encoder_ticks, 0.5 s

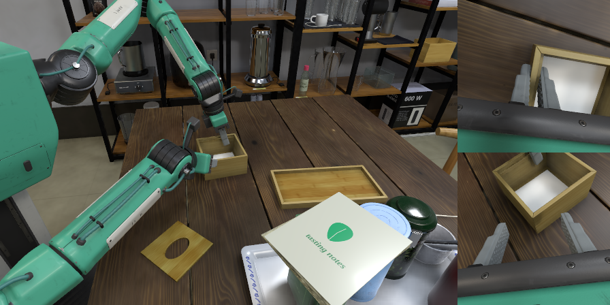R joints 66 -16 -83 82 83 -47 157, 352 405 99, -29 76 -58, 93 36 0, 70. L joints 39 119 -71 131 72 -50 79, 296 593 52, 17 21 -96, 78 -62 0, 11. Torso joints 513. Camera 799 -69 573, -49 66 -57, 81 59 0
2796,1869,1104,2978,2996,1509,3833,70,2490,3406,1245,3535,2862,1478,2943,11,513

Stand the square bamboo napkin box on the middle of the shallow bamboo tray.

2780,1852,1092,2953,2988,1519,3821,70,2490,3405,1244,3533,2864,1480,2941,0,513
